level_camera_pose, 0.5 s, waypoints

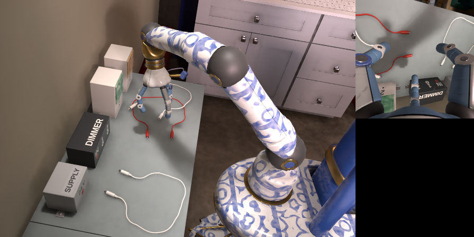R 22 768 831, 17 95 -27, -52 -15 -84, 100, tips 0 -62 147, 49 28 147, -49 28 147. Base. Camera 904, 8 70 71, 99 -11 0
R505692458517595473448485416100t500500500i500500500m500500500 B500500500

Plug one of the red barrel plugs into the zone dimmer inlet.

R496711464507585448419474447064t500515500i481489489m519489489 B501500500
